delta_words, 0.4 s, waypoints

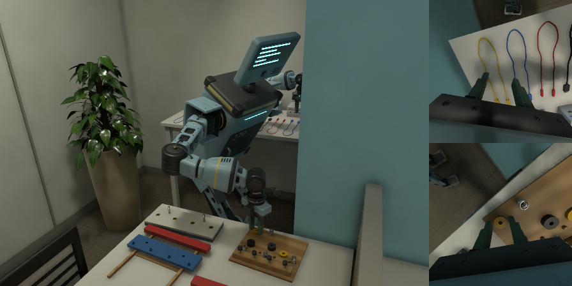R 120 772 1008, 0 100 0, 61 0 -79, 36. L 503 616 1927, 0 100 1, -61 -1 79, 50. Base. Camera 1547, -2 38 92, 100 5 0

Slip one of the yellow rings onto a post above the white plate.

R down 3 close 21 B500500500
